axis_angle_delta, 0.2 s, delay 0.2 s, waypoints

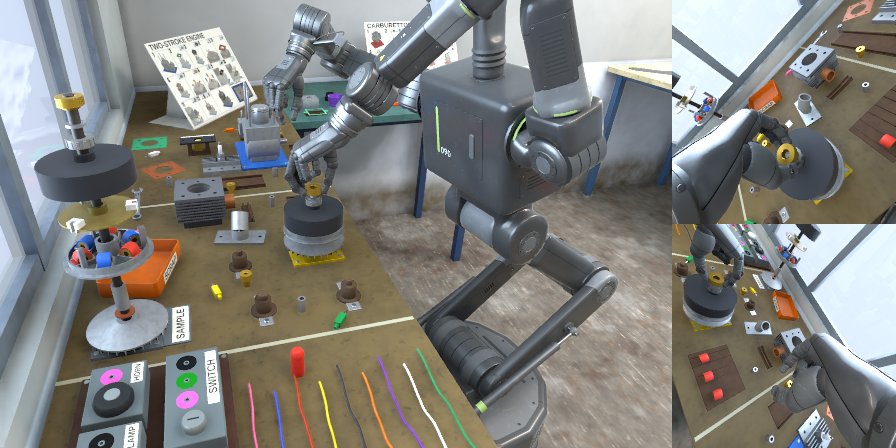R 391 -282 207, 0 0 -100, 91 42 0, 11, tips 15 28 124, 15 65 125, 6 43 74, -10 40 66, -21 39 59. L 439 -26 146, -1 -1 -100, -92 40 0, 25, tips 15 -26 124, 23 -66 125, 6 -66 125, -10 -43 56, -22 -42 51. Base. Camera 779 758 555, -39 -78 -50, -90 44 1

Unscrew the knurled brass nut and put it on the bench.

right position: 0.0 0.0 0.0; rotation: 0.02 0.60 -0.80 0.4; gripper: 1.1; thumb: 0.0 0.0 0.0; index: 0.0 0.1 0.0; middle: 0.0 0.0 0.0; little: 0.1 0.0 0.0
left position: 0.0 0.1 0.0; rotation: 0.03 0.00 1.00 22.9; gripper: 1.1; thumb: 0.2 -1.3 -0.3; index: -0.1 0.6 -0.2; middle: 0.0 0.6 -0.2; ring: 0.0 0.1 0.0; little: 0.1 0.1 0.1
base: 0.0 0.0 0.0
